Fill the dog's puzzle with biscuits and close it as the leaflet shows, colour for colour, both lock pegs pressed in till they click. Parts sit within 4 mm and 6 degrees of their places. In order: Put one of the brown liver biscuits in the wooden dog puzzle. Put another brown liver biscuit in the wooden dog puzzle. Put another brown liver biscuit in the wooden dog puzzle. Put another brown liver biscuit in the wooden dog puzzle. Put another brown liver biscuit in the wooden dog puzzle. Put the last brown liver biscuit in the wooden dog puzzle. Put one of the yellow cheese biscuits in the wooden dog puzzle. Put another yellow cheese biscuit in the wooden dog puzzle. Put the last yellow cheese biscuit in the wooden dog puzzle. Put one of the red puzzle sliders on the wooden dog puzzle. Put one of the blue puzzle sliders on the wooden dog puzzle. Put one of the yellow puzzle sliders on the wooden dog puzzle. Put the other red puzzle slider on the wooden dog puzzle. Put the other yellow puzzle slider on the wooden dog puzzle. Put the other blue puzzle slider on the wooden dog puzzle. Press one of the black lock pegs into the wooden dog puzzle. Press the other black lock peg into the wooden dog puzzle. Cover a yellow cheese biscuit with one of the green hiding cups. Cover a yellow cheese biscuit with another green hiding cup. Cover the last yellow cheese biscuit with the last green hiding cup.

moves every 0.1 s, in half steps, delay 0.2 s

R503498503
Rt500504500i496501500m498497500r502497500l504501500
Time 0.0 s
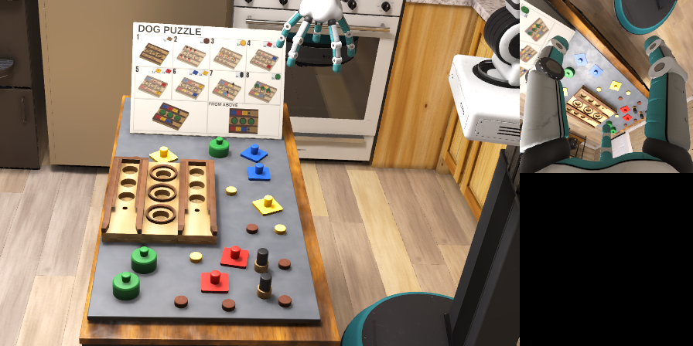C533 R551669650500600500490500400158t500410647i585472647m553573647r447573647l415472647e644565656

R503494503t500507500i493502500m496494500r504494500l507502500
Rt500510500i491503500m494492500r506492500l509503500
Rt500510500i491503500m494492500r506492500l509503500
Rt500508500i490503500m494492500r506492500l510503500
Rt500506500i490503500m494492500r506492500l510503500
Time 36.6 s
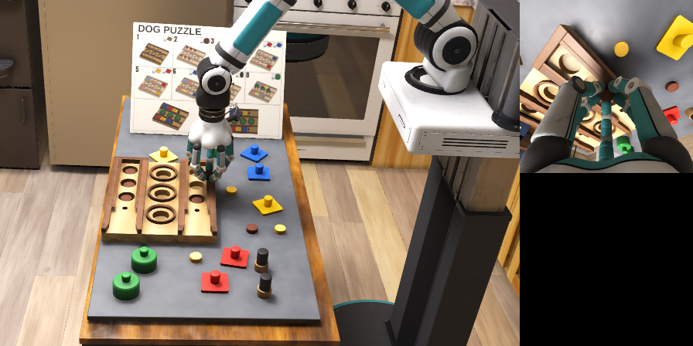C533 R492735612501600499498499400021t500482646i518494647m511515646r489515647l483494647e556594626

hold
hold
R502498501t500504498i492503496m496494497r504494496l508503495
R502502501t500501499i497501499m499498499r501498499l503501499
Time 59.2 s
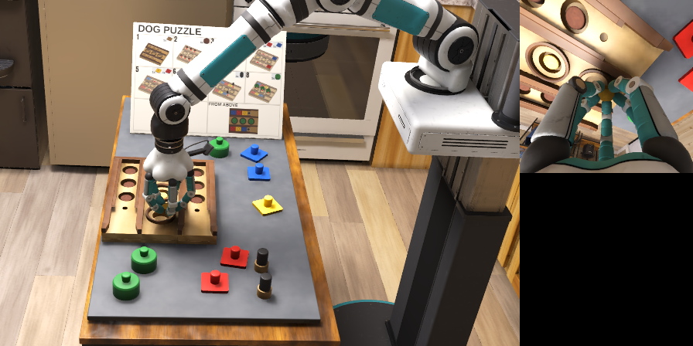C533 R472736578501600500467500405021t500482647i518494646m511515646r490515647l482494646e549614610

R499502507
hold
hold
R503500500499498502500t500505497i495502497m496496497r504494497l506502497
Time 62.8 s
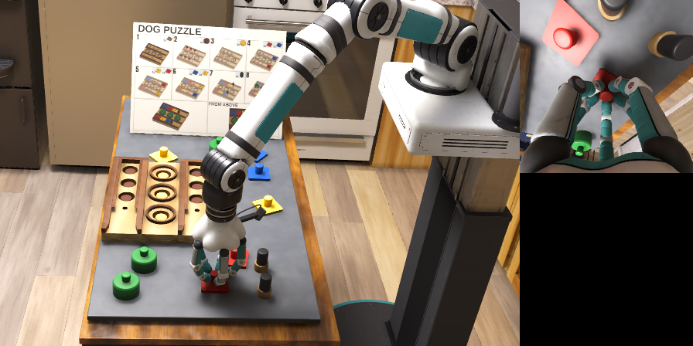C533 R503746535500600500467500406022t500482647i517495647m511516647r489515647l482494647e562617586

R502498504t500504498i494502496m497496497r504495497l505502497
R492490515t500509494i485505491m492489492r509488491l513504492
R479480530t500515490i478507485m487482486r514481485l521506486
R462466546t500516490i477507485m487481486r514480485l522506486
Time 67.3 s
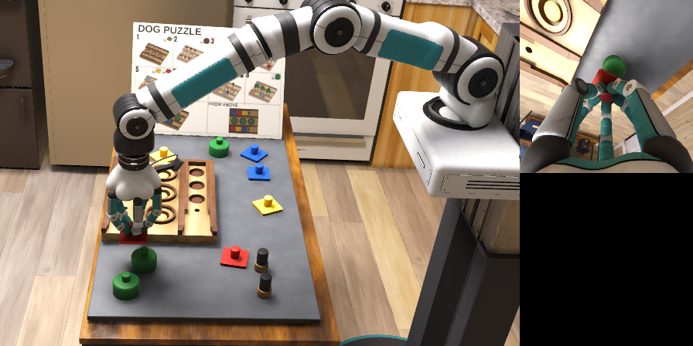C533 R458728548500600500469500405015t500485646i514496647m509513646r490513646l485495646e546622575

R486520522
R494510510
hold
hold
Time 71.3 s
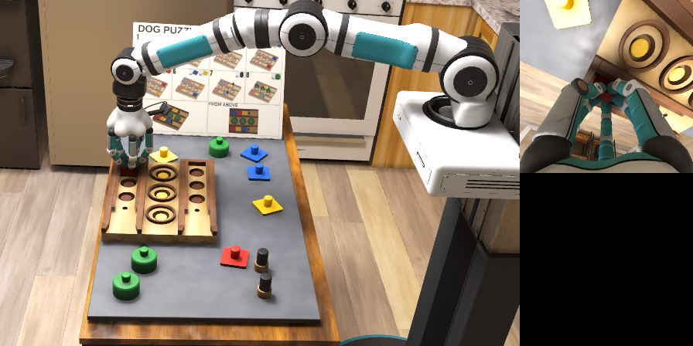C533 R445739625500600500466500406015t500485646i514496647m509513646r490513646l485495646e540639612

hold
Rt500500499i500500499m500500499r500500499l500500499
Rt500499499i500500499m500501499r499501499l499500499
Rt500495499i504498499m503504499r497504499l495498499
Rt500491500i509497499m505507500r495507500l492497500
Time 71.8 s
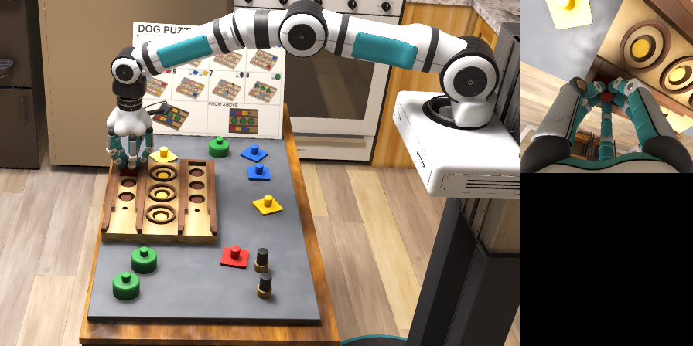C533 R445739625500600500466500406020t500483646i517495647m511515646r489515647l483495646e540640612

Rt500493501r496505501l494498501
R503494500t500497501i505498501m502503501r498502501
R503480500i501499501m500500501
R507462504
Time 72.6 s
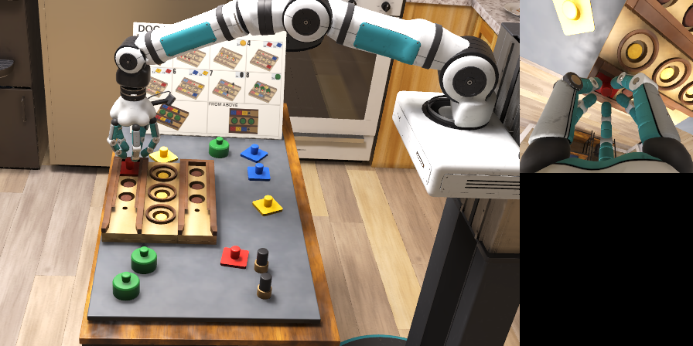C533 R448731627500600500466500406034t500475647i524492647m515520647r485520647l476492647e541631613

R598476552
R600486550498504499500
R600492550
R600496550501504498500
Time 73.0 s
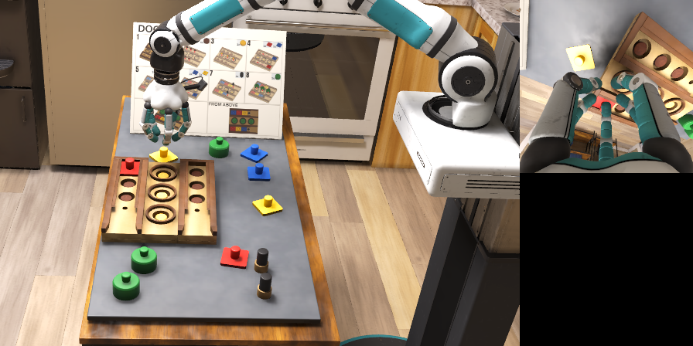C533 R467725637499600500464500407034t500475647i524492647m515520647r485520647l476492647e550609617

R600500550501504498500
R600504550500504497500
R600508550500504497500
R598514549500504500500
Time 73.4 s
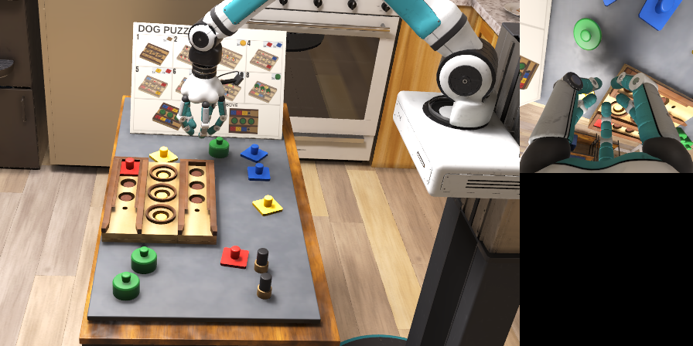C533 R488725648499600500461500408034t500475647i524492647m515520647r485520647l476492647e560596622

R595522549500504500500
R594530548501504498500
R582540543
R569548534500502500500
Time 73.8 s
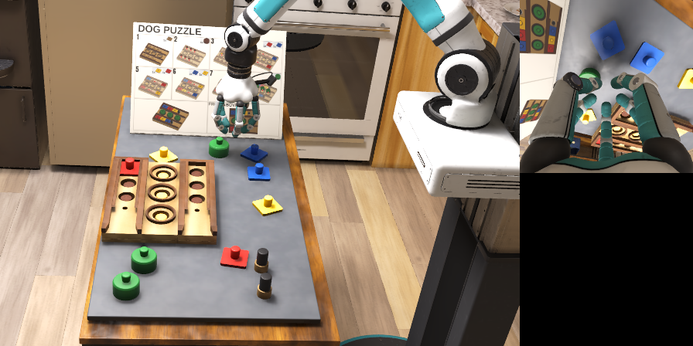C533 R509729659499600500458499409034t500475647i524492647m515520647r485520647l476492647e568590628

R544546520
R520536510
R509520502
hold
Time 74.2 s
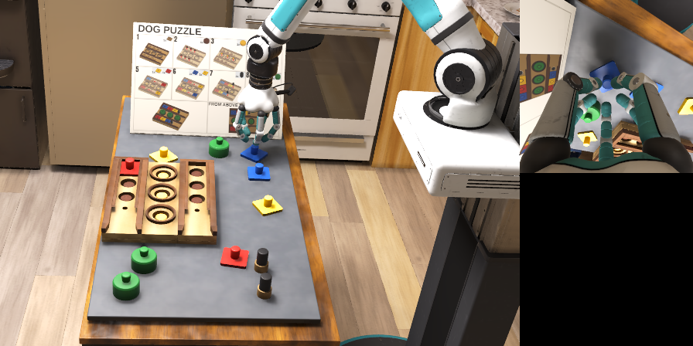C533 R521739666499600500457499410034t500475647i524492647m515520647r485520647l476492647e570591635

hold
R501498498
hold
hold
hold
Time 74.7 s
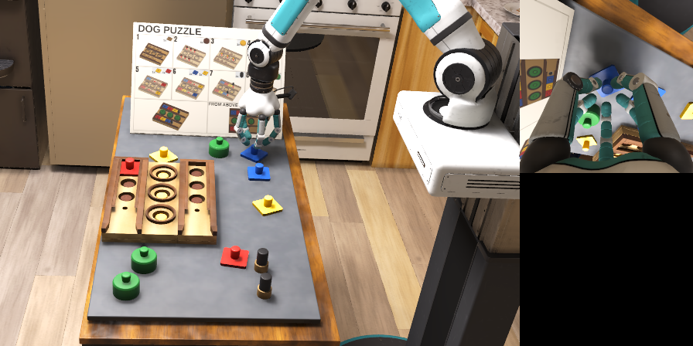C533 R522741666500600500457500410034t500475647i524492647m515520647r485520647l476492647e569593636

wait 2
R503516500t500504500i496501500m498496500r502497500l503501500
R504530498500502500500t500505500i495502500m497495500r503495500l505502500
R504524498t500505500i495502500m496495500r503495500
R501508498t500505500i495502500m496495500r504495500l505502500
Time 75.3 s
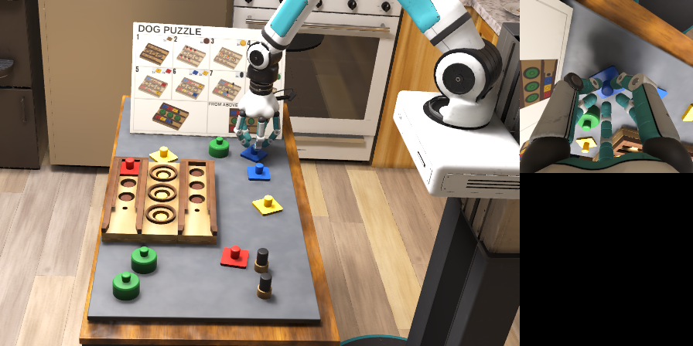C533 R522743666500600500457500410030t500477647i523492647m514519647r486519647l477493647e569594637

R501502498t500505500i495502500m496495500r504495500l505502500
Rt500505500i495502500m496495500r504495500l505501500
Rt500501500i494502500m499498499r501499499l506502500
R503498497t500504497i495502497m496494496r504495496l505501497
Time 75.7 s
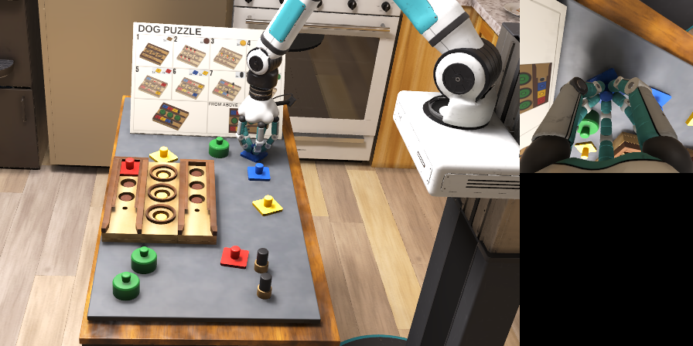C533 R522746666500600500456500410018t500483647i517495647m510514648r490514648l483495647e567596637

R499486486t500510494i487504492m491487491r509488491l513504492
R494472471500498500500t500516491i480506486m486481485r514481486l520507486
R485460447500494500500t500517490i478507485m485480484r515480485l522507485
R480452426500490500500
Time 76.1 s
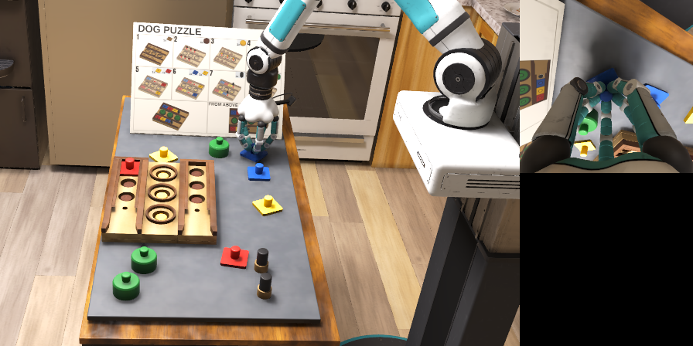C533 R521744664500600500456500410016t500484646i515495647m509513647r490513647l485495647e567595637

R477454408500486500500
R474460400500482500500t500516491
R472470398500480500500
R471474397500480500500
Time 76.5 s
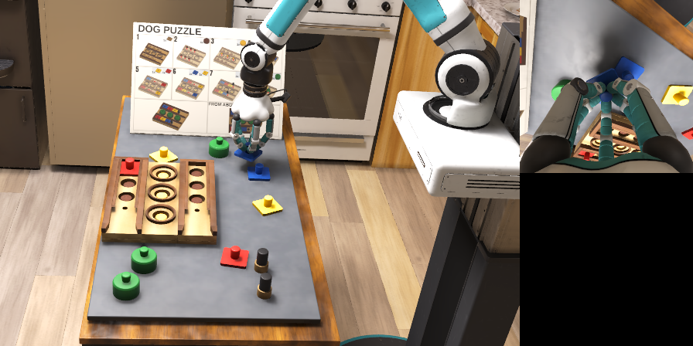C533 R517735647500600500464500407015t500484646i515495646m509512647r491512647l485495646e569588626

R472480396498480499500
R473484394497478500500
R471486394499478502500
R471490394499478502500
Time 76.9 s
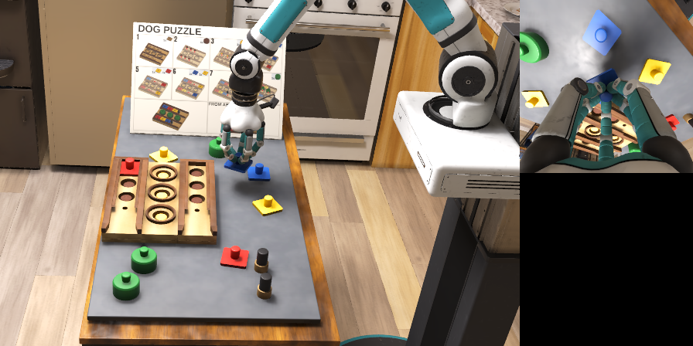C533 R510730624500600501479501402015t500484646i515495646m509512647r491512647l485495646e569584613

R471494394498478499500
R471498394498478499500
R471500394499478502500
R472504396499478502500
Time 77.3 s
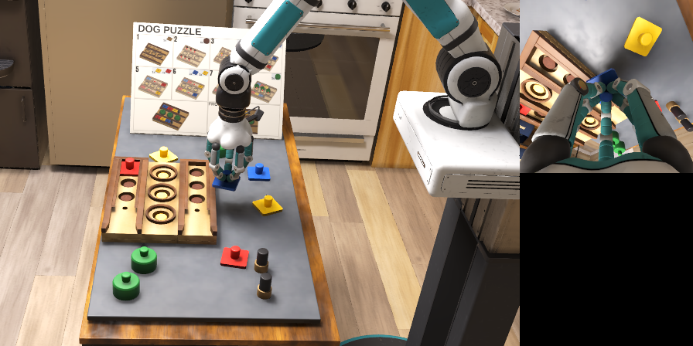C533 R504728600500600501496501400015t500484646i515495646m509512647r491512647l485495646e567585601

R471506397497478500500
R471512397497480500500
R473516404499484502500
R477518414500488500500
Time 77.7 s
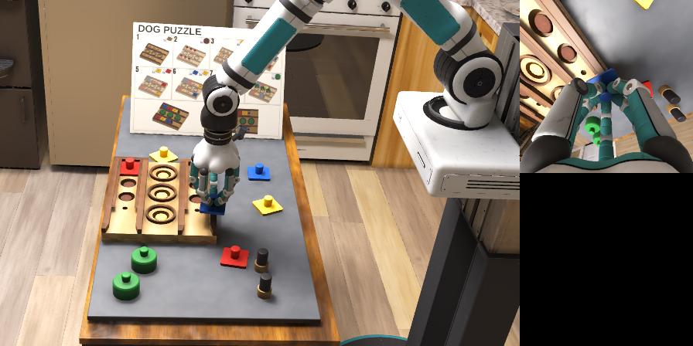C533 R497730577500600501512500401015t500484646i515495646m509512647r491512647l485495646e563589590

R483516437499492502500
R490514460499496502500
R496508483
hold
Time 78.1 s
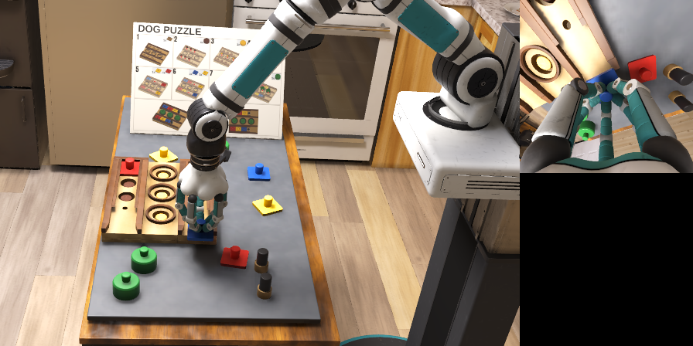C533 R492734560500600501520501402015t500484646i515495646m509512647r491512647l485495646e559596580

R502498501
hold
hold
Rr513481486l521508486
R502498504
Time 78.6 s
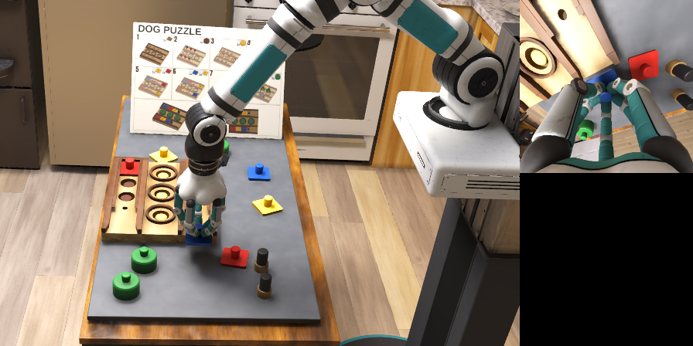C533 R492735558500600501521501402015t500484646i515495646m509512647r491512647l485495646e559597579

R503496505
hold
hold
hold
R501498496
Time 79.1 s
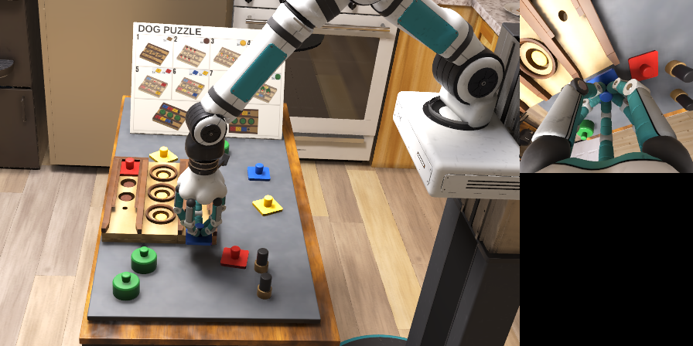C533 R492735558500600501521501402015t500484646i515495646m509512647r491512647l485495646e559597579

R499502489
R500516482
R499528480
R499530483
R501524490
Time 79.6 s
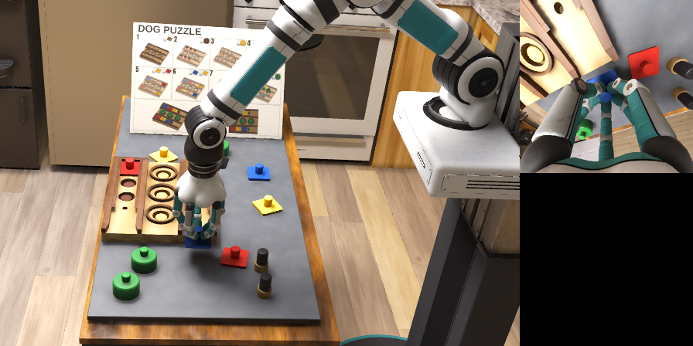C533 R492736556500600501521501402015t500484646i515495646m509512647r491512647l485495646e558599577

R500512497
hold
R503498503
hold
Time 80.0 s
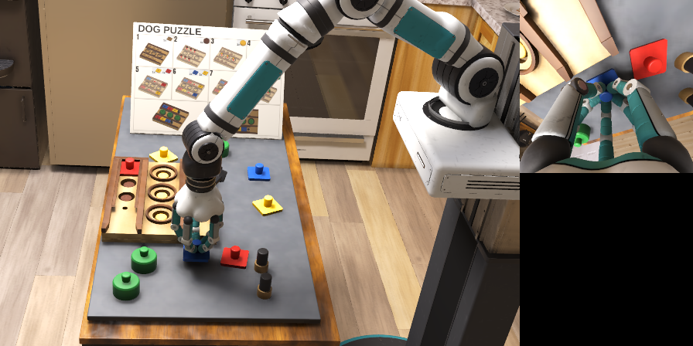C533 R491742553500600501521501402015t500484646i515495646m509512647r491512647l485495646e556603575

hold
R502504501
R502512501
R502512501
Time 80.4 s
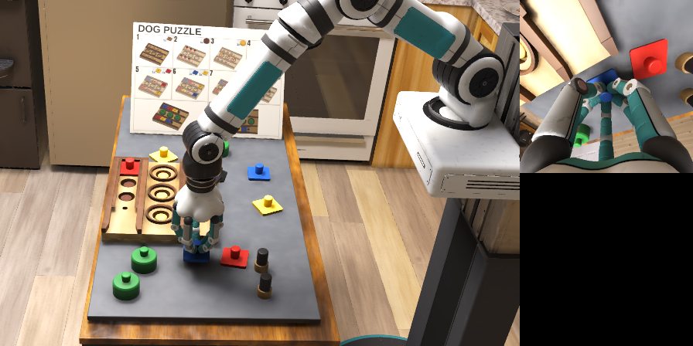C533 R491742553500600501521501402015t500484646i515495646m509512647r491512647l485495646e556603575

R502508501
R503508503
R502506504
R500502503
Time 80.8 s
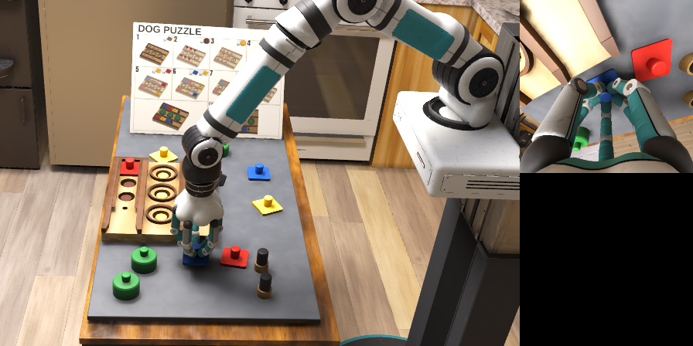C533 R491745553500600501521501402015t500484646i515495646m509512647r491512647l485495646e555605575

hold
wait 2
Rt500508496i488504493m492490493r507490494l511504493
Rt500499500i499500500m500499500r500499500l501500500
Ri501500500m500501500r500501500l499500500
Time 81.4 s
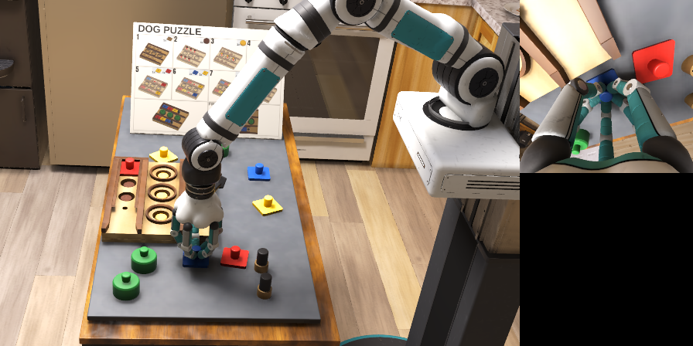C533 R491746553500600501521501402015t500484646i515495646m509512647r491512647l485495646e554605575

hold
Rt500500499i500500499m500500499r500500499l500500499
Rt500499499i501500499m501500499r500500499l499500499
Rt500495499i505498499m503504499r497504499l496499499
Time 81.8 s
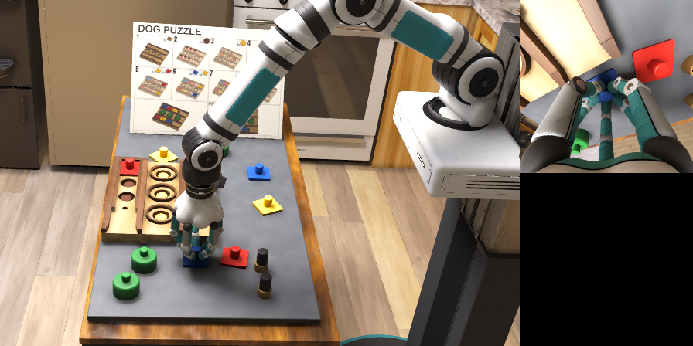C533 R491746553500600501521501402019t500482647i517495647m510514648r490514647l483495647e554605575

Rt500491500i508497500m506508499r495507499l492497500
Rt500494501m504506500l494498501
Ri504499501r498504501
R503490503i501500500
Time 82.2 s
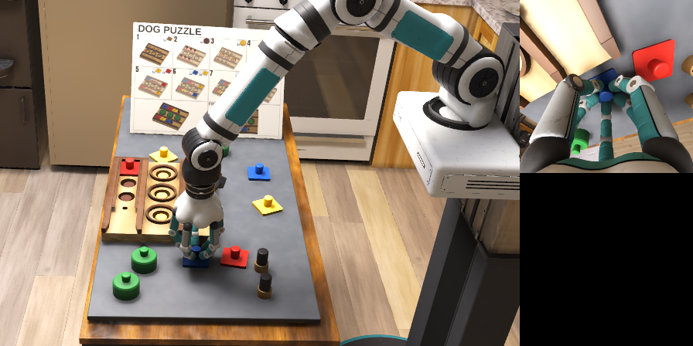C533 R491746553500600501521501402027t500478646i520493646m513517646r487517646l480494646e554605575

R503476503r500500501
R502470501r500499500
R503478503
R503490503
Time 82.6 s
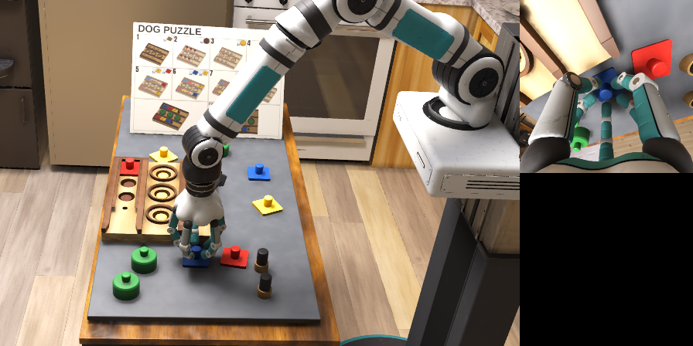C533 R491744553500600501521501402035t500475647i524492647m515520646r485521647l476492647e555604575

R502496501
hold
hold
hold
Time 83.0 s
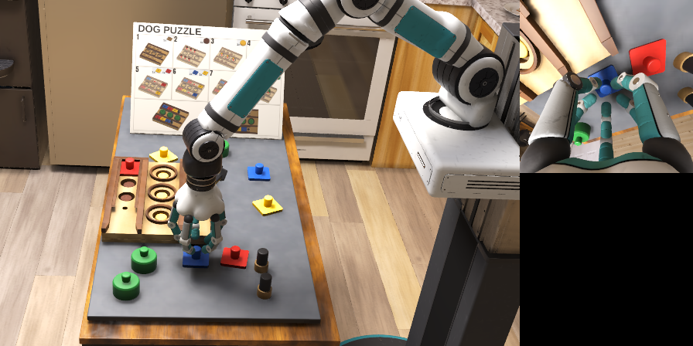C533 R491741553500600501521501402035t500475647i524492646m515520647r485520647l476492647e556602575

R503514505t500504500i497501500m498497500r503497500l504501500
R503530505t500506500i496501500m497496500r504496500l506502500
R502524504t500506500i496501500m497496500r504495500
R500508503t500506499i495501500m497496500r503495499l506502499
